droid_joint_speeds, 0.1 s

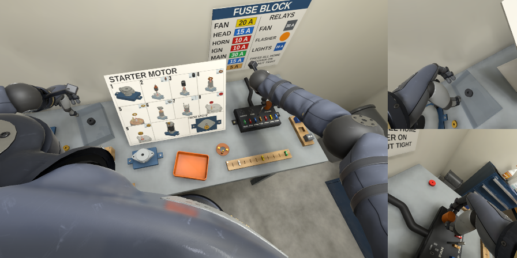R joints 65 2 -98 45 38 -80 114, 655 -105 63, 3 -4 -100, 57 -82 5, 22, tips 15 27 124, 24 65 126, 6 63 126, -10 43 55, -22 42 51. L joints 71 116 -112 120 25 -37 87, 278 573 160, 0 0 -100, -75 -66 0, 44, tips 15 -17 124, 23 -77 125, 6 -76 125, -10 -40 66, -21 -39 60. Torso joints 857. Base. Head 23 63. Camera 108 25 708, 42 18 -89, 39 -92 0

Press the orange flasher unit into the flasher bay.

[-0.04, -0.04, 0.00, -0.09, -0.02, 0.05, -0.01, 0.92, 0.005, 0.025, -0.020, 0.000, -0.012, -0.009, -0.003, -0.012, -0.009, 0.000, 0.000, 0.000, 0.000, 0.000, 0.000, 0.00, 0.00, 0.00, 0.00, 0.00, 0.00, 0.00, 0.54, 0.000, 0.000, 0.000, 0.000, 0.000, 0.000, 0.000, 0.000, 0.000, 0.000, 0.000, 0.000, 0.000, 0.000, 0.000, 0.000, 0.000, 0.000, 0.00, 0.00, 0.00]
